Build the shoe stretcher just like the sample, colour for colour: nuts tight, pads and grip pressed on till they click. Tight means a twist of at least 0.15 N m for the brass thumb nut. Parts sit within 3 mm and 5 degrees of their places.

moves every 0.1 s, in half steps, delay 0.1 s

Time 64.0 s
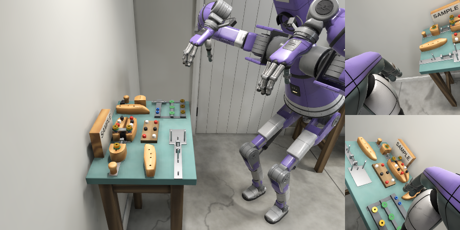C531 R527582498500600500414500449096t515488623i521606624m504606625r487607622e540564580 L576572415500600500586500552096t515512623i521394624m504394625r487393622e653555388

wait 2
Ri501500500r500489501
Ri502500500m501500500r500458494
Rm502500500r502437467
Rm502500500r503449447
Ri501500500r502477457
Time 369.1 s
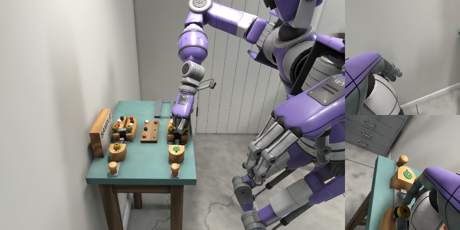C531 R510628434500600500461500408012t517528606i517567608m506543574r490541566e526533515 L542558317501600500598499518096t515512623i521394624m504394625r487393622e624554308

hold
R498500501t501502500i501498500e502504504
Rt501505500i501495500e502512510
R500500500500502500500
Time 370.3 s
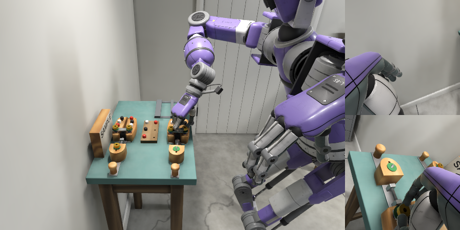C531 R510628435501600500414501450005t517532606i518560607m506543570r490541562e526554519 L542558317501600500598499518096t515512623i521394624m504394625r487393622e624554308

R500498500501614502500m500500497r500500497e449538404
R501500497501616502500i502490495m500500497r500501497e451536393
R501500497502616499500e456506380
R501500497502614499500m500500497r500501497e463474381
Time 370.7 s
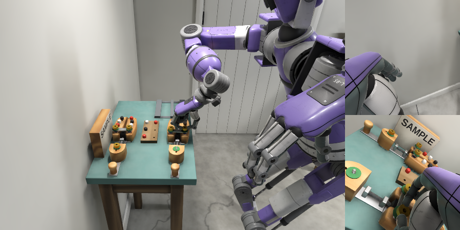C531 R510628435501600499405502531005t517532607i519560608m506543566r490541558e516559498 L542558317501600500598499518096t515512623i521394624m504394625r487393622e624554308

R499500498503612501500e474452387
R499500498503614501500e485452402
R499498498503616501500m500501498r500501499e492468425
R499500498502614499500e498486449
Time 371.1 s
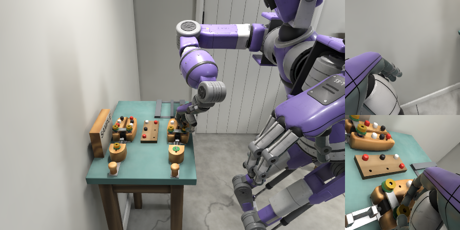C531 R511628435500600499458501591005t517532607i519560608m506544564r490542556e513551479 L542558317501600500598499518096t515512623i521394624m504394625r487393622e624554308

R499500498502612499500e499498472
R499500498502616499500
R499500498500606500500
R499500498500568500500
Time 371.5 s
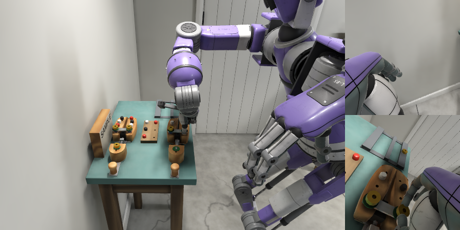C531 R511628434499600500537500593006t517532607i519560608m506544563r490543556e512554476 L542558317501600500598499518096t515512623i521394624m504394625r487393622e624554308

R500500500500524500500
hold
hold
R498500501499498498500t502508496i501492496
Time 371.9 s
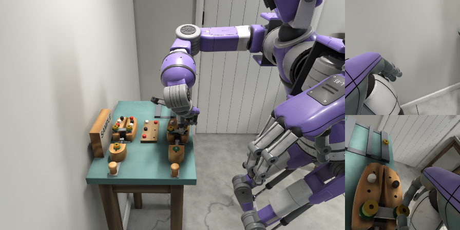C531 R511628434499600500547500588006t517532607i519560608m506544563r490543556e512555477 L542558317501600500598499518096t515512623i521394624m504394625r487393622e624554308

R498500501499494498500t501503499i500497499
R500500500500486500500t500499500i500501500
R501500502500476500500t500498500i500501500
R501500502500454500500t500498500i500501499e500482489
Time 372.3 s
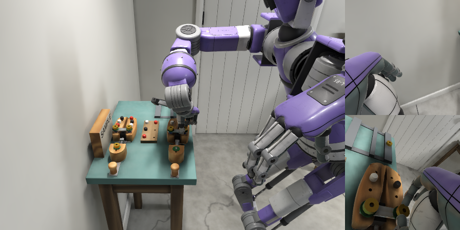C531 R511628434500600500537500593008t517530607i519562608m506544563r490543556e512554476 L542558317501600500598499518096t515512623i521394624m504394625r487393622e624554308

R501500502500432500500t499498500i500502500
R501500502500410500500t499496500i500504500
R500500504500396500500t499496500i500504500
R499500503498394501500m500500501
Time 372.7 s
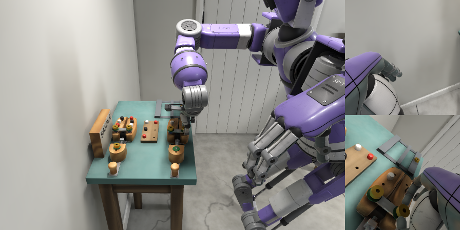C531 R511628435500600500476500597014t517526607i519566608m506544563r490543556e513549476 L542558317501600500598499518096t515512623i521394624m504394625r487393622e624554308

R499500503498394501500t500501500i499501500m500499505r500498505e505460522
R497500503500390500500m500498507r500499505
R496498502500392500500t501502499m500499507r500500506e508482562
R496500502500394500500m500500506r500499505
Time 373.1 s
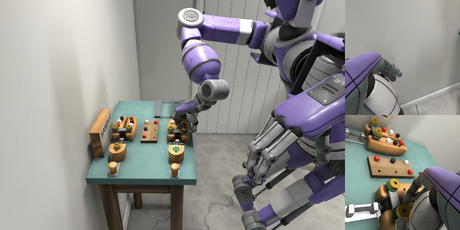C531 R510628436501600500413500550013t517527607i518567608m506543570r490542561e514542484 L542558317501600500598499518096t515512623i521394624m504394625r487393622e624554308

R496500502498394501500i499500500m500501504r500499504
R497500499498392501500r500499503e528476592
R497500497499390498500m500500501e539504618
R495500498499390498500e549528631
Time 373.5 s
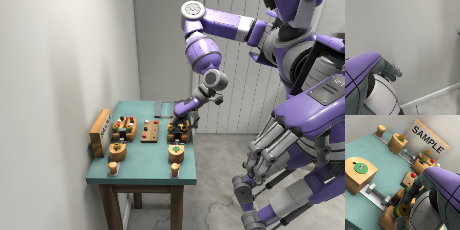C531 R510628435501600501404501473013t517527606i517567608m506543573r490540565e519539504 L542558317501600500598499518096t515512623i521394624m504394625r487393622e624555308

R494498500498392501500m500500501e555536616
R496500500498392501500
R498500496497402499500
R494496496496436500500
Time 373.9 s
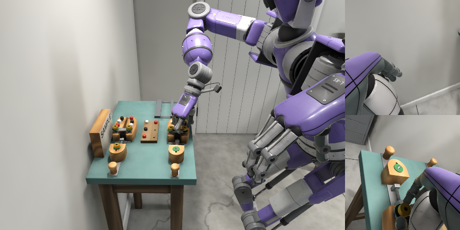C531 R510628435500600502451501413013t517527606i517567608m506543574r490541566e526536516 L542558317501600500598499518096t515512623i521394624m504394625r487393622e624554308

R493496499497476499500
R496500502
hold
hold
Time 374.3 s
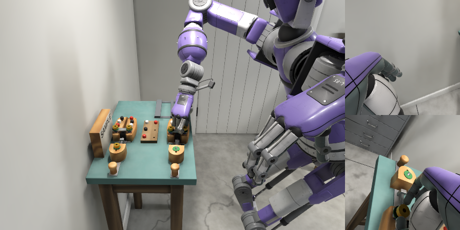C531 R509628435500600501461500408013t517527606i517567608m506543574r490541566e526532514 L542558317501600500598499518096t515512623i521394624m504394625r487393622e624554308

hold
Rt500505500i501494499
R500502500500502500500e501514508
R500502500500504500500i501495500e503520512
R500500500499504498500t500498500e504518514 Le503496501
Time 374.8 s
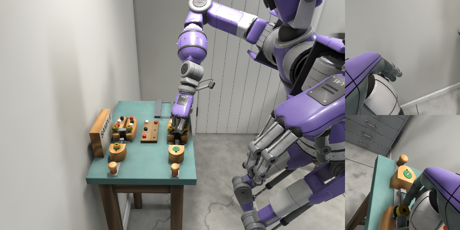C531 R509628435500600500460500409007t517531606i518562608m506543574r490541566e526534516 L542558317501600500598499518096t515512623i521394624m504394625r487393622e624555308

R500500500500508500500t500501499i500497499m500500499
R500502500500516500500t501506497i501493496m500500497r500500497
R502502499500534500500t501510495i501490494e510572535 Le500498500
R502500499500556500500i502491495m500500497
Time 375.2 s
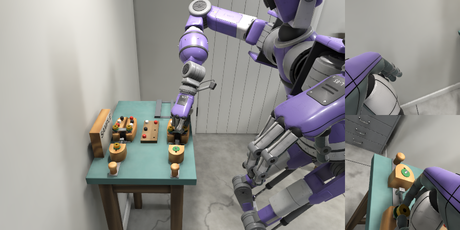C531 R509628435500600501448501415006t517531606i518561607m507543572r490541563e528542520 L542558317501600500598499518096t515512623i521394624m504394625r487393622e624554308

R501500502500584500500t502510496i502490496m500500497r500500497
R501500502501604502500m500500497
R502498499499612503500m500500497r500500497e458554431
R501500497499616503500m500500497r500501497
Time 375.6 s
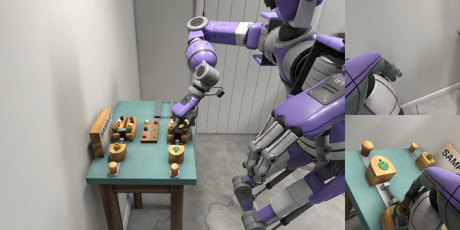C531 R510628435501600500405501468005t518532606i519561608m507544568r490541560e524557515 L542558317501600500598499518096t515512623i521394624m504394625r487393622e625554308

R501500497501614502500e452540392
R501500497502614499500m500500497r500501497e455506382
R501500497502614499500e461474382
R499500498503614501500e471454391
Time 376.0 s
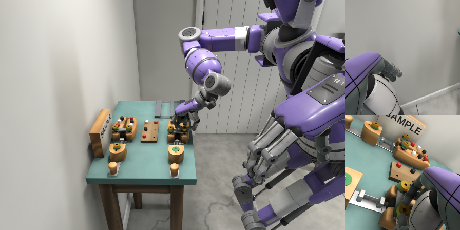C531 R510628435501600499413502548005t518532606i519561608m507544565r490542557e515560493 L542558317501600500598499518096t515512623i521394624m504394625r487393622e624554308

R499500498504616500500i501489495m500501498r500501499e482444399
R499500498504612500500e491446417
R497500499502616499500e496476445
R497500499500616500500e499490468
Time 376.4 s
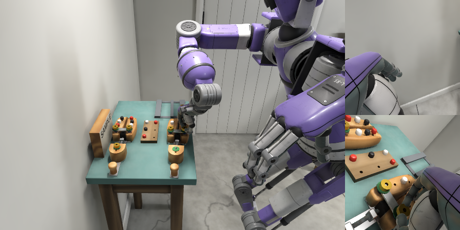C531 R510628435500600500478500597006t518532606i518560608m507545563r490543556e512551477 L542558317501600500598499518096t515512623i521394624m504394625r487393622e624554308

R500500500500614500500
R499500498500608500500e500514504
R499500498499568498500
R500500500500526500500
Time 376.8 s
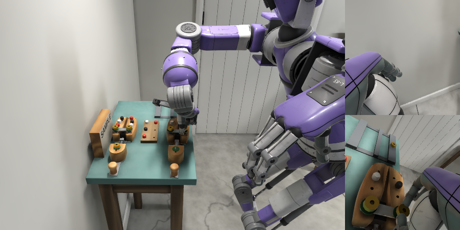C531 R511628434500600500545500589006t518532606i518560608m507545563r490543556e512553476 L542558317501600500598499518096t515512623i521394624m504394625r487393622e624554308

R500500500500506500500
hold
Rt501507497i502492496
R498500501500496500500t500503499i500497499
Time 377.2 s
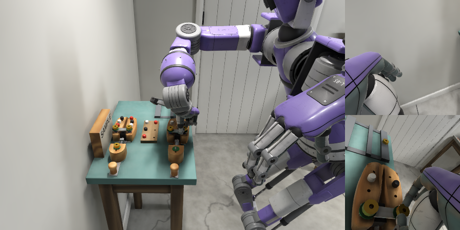C531 R511628434500600500548500588006t518532606i518560608m507545563r490543556e512553476 L542558317501600500598499518096t515512623i521394624m504394625r487393622e624554308

R498500501500492500500t500499500i500501500
R498500501500486500500t500498500
R501500502500478500500t500498500i500501500
R501500502500454500500t500497500i500502500
